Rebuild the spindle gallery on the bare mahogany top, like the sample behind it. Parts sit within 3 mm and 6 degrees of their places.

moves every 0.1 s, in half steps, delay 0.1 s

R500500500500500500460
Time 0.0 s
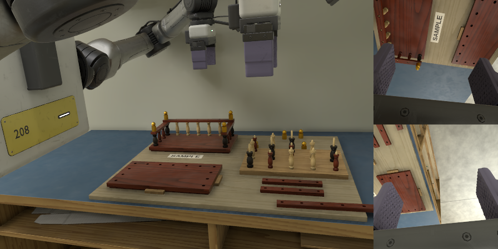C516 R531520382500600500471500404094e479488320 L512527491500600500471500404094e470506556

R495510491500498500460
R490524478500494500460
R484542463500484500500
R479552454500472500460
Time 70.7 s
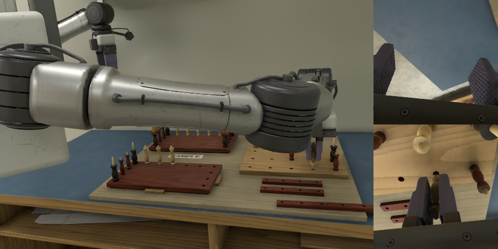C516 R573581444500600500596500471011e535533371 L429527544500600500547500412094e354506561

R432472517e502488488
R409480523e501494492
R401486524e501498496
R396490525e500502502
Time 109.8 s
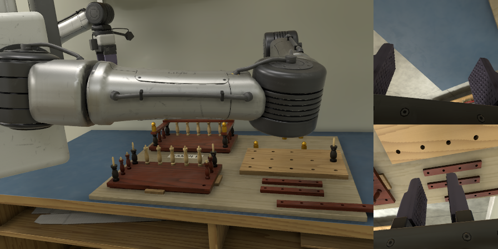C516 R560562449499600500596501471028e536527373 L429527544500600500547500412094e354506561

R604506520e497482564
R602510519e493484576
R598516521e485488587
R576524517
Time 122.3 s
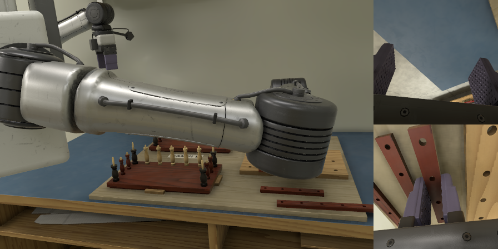C516 R552584433500600500534500594016e533536354 L430527544500600500547500412094e354506561

R413470524500532500500e503492507
R415476522500536500500e504492513
R419480523500538500500
R421482523500540502500
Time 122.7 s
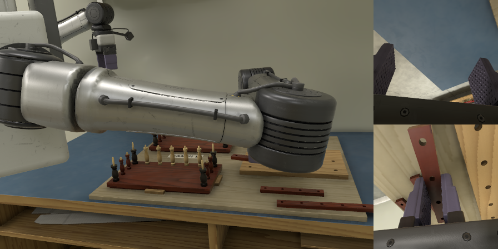C516 R534579438501600500556500583016e534535356 L429527544500600500547500412094e353506561

R419482523500540502500
R419484523500540500500
R419484523500540500500
R421484523500540502500
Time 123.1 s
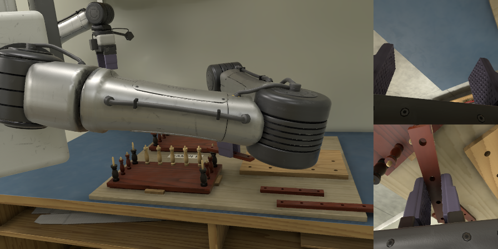C516 R518575442500600500577500564016e534537363 L429527544500600500547500412094e354506561

R421484523500540502500
R419484523500540500500
R419484521500540500500
R419484523502540500500e500488559
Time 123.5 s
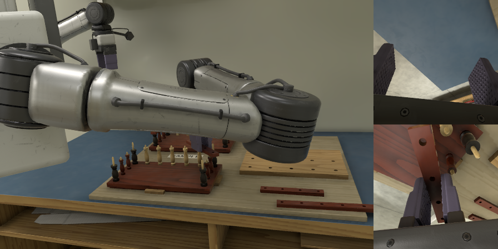C516 R501572447500600500592500539016e534538374 L429527544500600500547500412094e354506561

R421486523500540500500e502472563
R421486523500540500500e497480568
R419486523500540502500e492488570
R417488523500540502500e492474572
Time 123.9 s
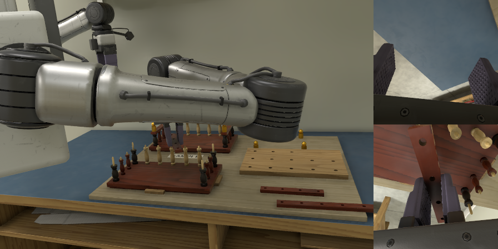C516 R484569452500600500599500511016e533534388 L430527544500600500547500412094e354506561

R419488523500540500500e487470577
R419488523500540500500
R411490523500538502500
R407494525500534502500
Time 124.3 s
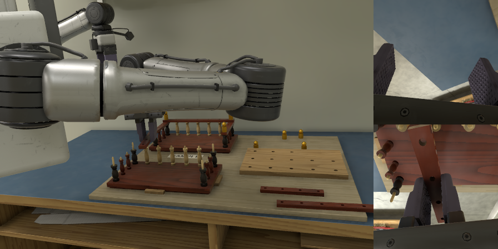C516 R466567456500600500599500483016e529531405 L430527544500600500547500412094e354506561

R417502523500524500500
R438512518500514500500
R466524510
R489530502
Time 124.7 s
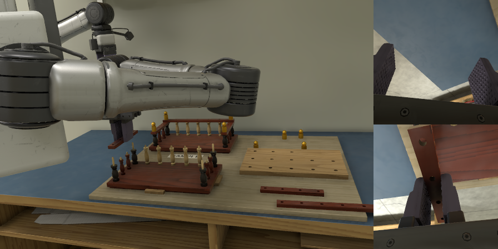C516 R453569460500600499596500471016e522533418 L429527544500600500547500412094e354506561

R500522500
hold
hold
hold
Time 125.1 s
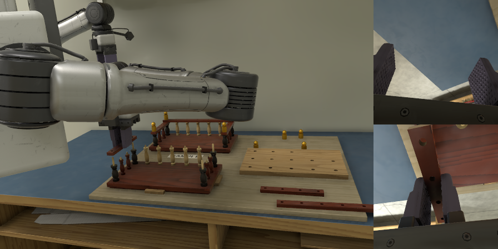C516 R453572460500600500596500471016e522535418 L429527544500600500547500412094e354506561

R500504500
R498510502
hold
hold
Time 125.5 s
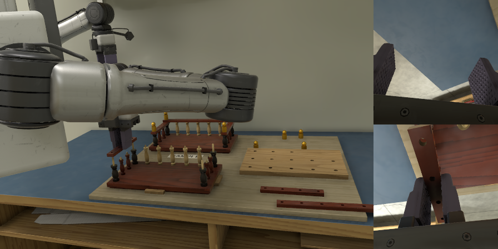C516 R452573460500600499596500471016e522536418 L429527544500600500547500412094e354506561

R500500502
hold
hold
R500504500
R500508500
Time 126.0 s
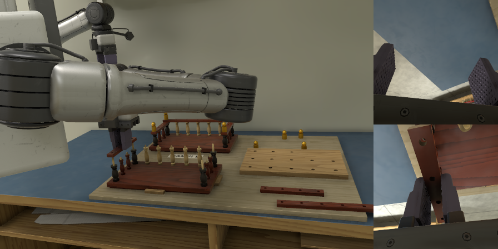C516 R452573461500600500596500471016e521536418 L429527544500600500547500412094e354506561

R502512500498498500500
R502514500
R500516500500500500500
R500518500
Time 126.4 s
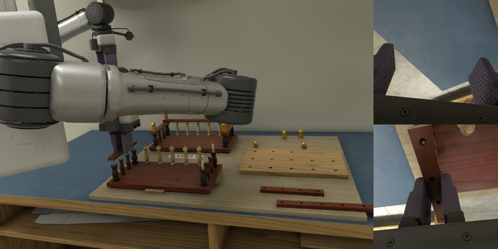C516 R453576461500600499596500472016e521538418 L429527544500600500547500412094e354506561

R500520500
R500520500
R500514500
hold
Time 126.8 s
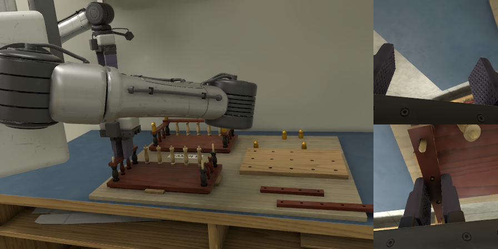C516 R452580461500600499596500472016e521540417 L429527544500600500547500412094e354506561

hold
R500504500500500500510
R500504500500500500508
hold
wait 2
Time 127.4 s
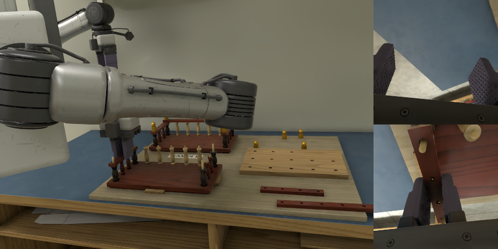C516 R452580461500600499596500472024e521540417 L429527544500600500547500412094e353506561

hold
R500496500
R500480500
R502466500
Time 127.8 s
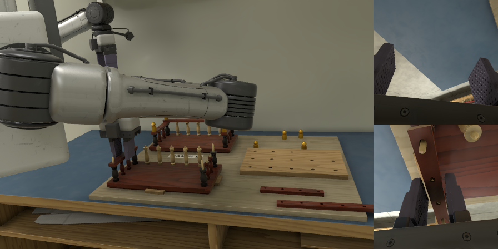C516 R452579461500600499596500472024e521539417 L429527544500600500547500412094e354506561

R515462496
R530470489502496500500
R559480475500486500500
R583490465500476500500
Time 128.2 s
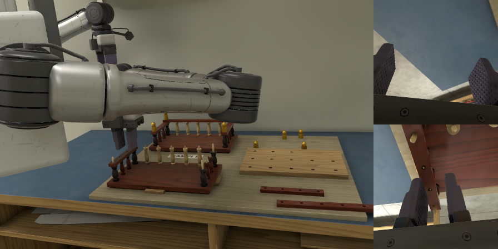C516 R459572458500600500597500476024e525535411 L429527544500600500547500412094e353506561

R591496465500468500500
R583500467500462500500
R576502470500460500500
R576504470500462498500
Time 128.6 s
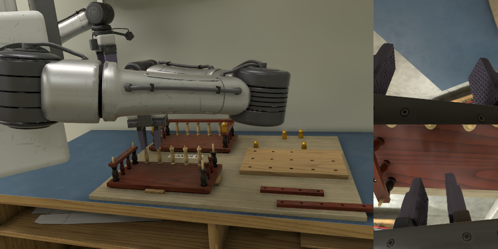C516 R476572451499600500600501501024e533532392 L429527544500600500547500412094e353506561

R578504469500462498500
R578504469500460500500
R576506468500460500500
R576506470500460500500
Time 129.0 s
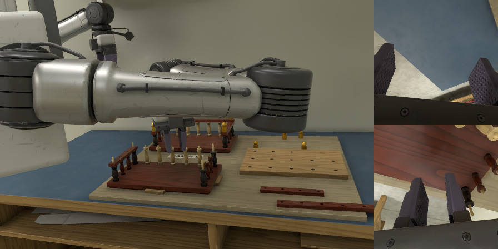C516 R493573445500600500596500529024e536530375 L429527544500600500547500412094e353506561

R578506471500460500500
R578506471500460500500
R578506471500462498500
R576508470500462498500
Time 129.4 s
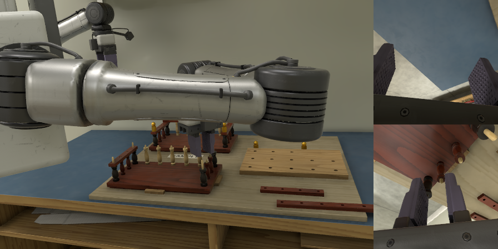C516 R509574439499600500584500555024e535528361 L429527544500600500547500412094e353506561

R576508470500460500500
R576508468500460500500
R578508469500460498500
R578508469500460498500
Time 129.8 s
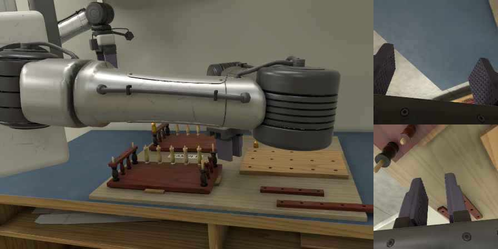C516 R525576432500600500565500576024e534528351 L429527544500600500547500412094e353506561

R576510470498460500500
R576512470500460500500e494492475
R582516469500462500500e494492475
R585518466500464498500
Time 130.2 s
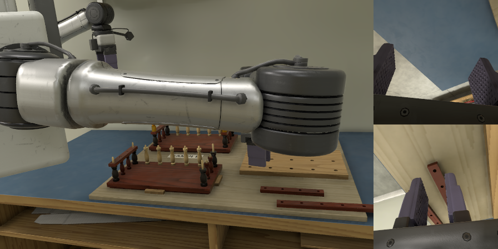C516 R542578426499600500541500591024e533526345 L429527544500600500547500412094e354506561

R572524472500474498500
R552530478500486498500
R528534491500494500500
R509536497
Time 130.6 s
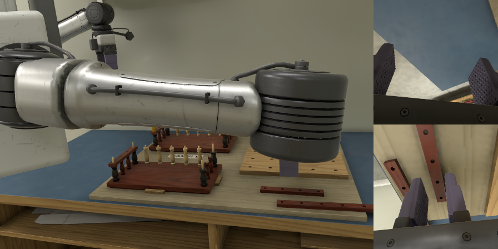C516 R553584421500600500529500596024e532528343 L429527544500600500547500412094e353506561

R500524500
hold
R500500500
hold
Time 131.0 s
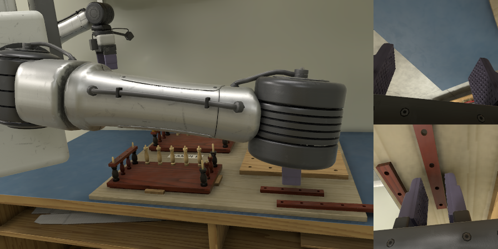C516 R553587421500600500529500596024e532530343 L429527544500600500547500412094e353506561

R500504500
R498516500
R498530498
R498532498
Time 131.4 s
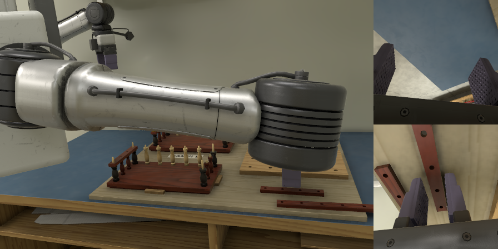C516 R553590421500600500529500596024e531531343 L429527544500600500547500412094e353506561

R498528500
R500516500
R500506500
hold
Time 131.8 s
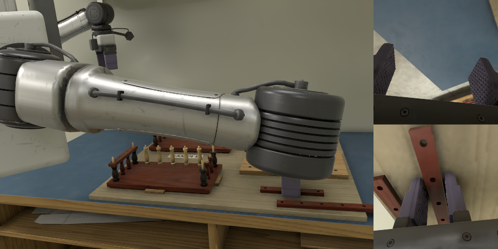C516 R553594421500600500529500596024e531533344 L429527544500600500547500412094e353506561

R500500500500500498475
hold
hold
hold
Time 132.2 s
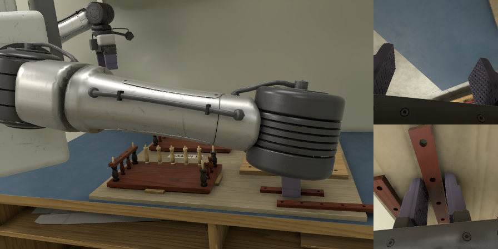C516 R553594421501600500529500596017e531533343 L429527544500600500547500412094e353506561

hold
hold
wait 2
R498484502
R495468503500502502500
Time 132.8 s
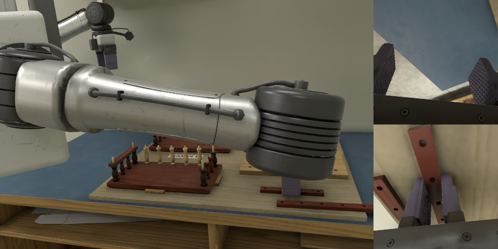C516 R553593421500600500529500596016e531533343 L429527544500600500547500412094e353506561

R480456511500512500500
R464456518500522500500
R460462520500530500500e505480507
R464472518500534502500
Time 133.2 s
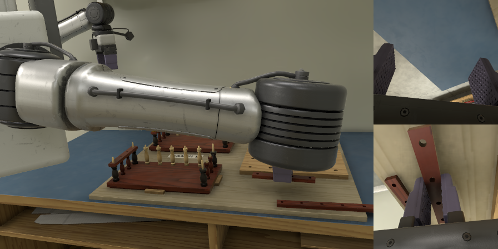C516 R547585424500600500542500591016e532529344 L429527544500600500547500412094e353506561

R469478517500538502500
R469480517500538500500
R467482517500538500500
R467482517500538500500
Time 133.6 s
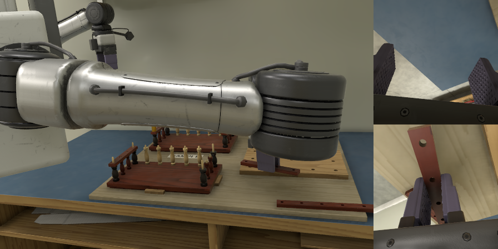C516 R540580427500600500565500576016e533528346 L429527544500600500547500412094e354506561

R469482517500538500500
R469482517500538500500
R467484517500538500500
R466482519500538502500
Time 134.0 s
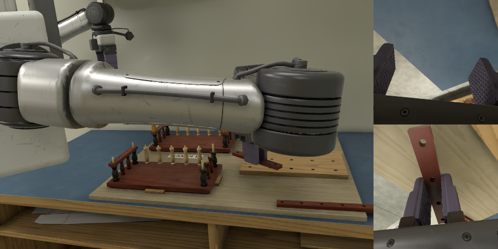C516 R534577431501600500583500555016e534528349 L429527544500600500547500412094e354506561

R466482519500538502500
R469482517500538500500
R469484517500538500500
R467484517500540500500e505490519
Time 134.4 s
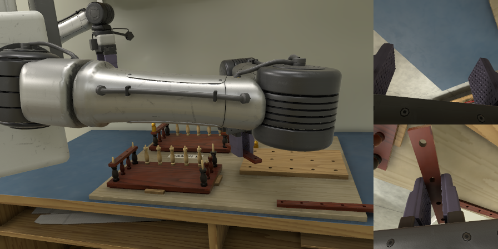C516 R527573435500600500595500530016e534527353 L429527544500600500547500412094e354506561

R467484517500538500500
R467484517500538500500
R466486519500538500500
R466486519500538500500
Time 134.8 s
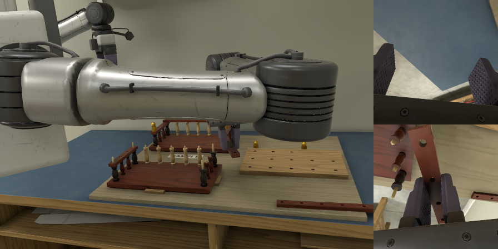C516 R520570438500600500600500503016e535526358 L429527544500600500547500412094e354506561

R464486518500538500500
R462488520500538500500
R460496522500532500500
R460506520500522502500
